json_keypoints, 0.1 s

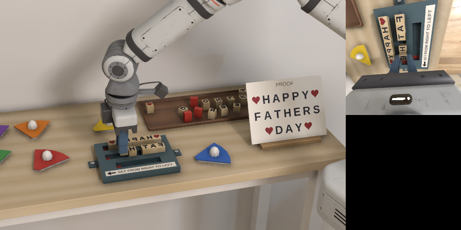R 503 477 48, 12 -2 -99, -97 23 -13, 19. Base. Camera -492 886 743, 76 -41 -50, -47 -88 1
{"arm": {"points": [487.6, 479.2, 166.9, 521.3, 472.2, 50.3, 483.9, 480.9, 45.4]}, "base": [0.0, 0.0, 0.000]}

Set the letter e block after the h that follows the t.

{"arm": {"points": [487.7, 479.1, 161.8, 512.4, 474.3, 44.0, 493.1, 478.8, 41.5]}, "base": [-0.1, 0.0, 0.000]}
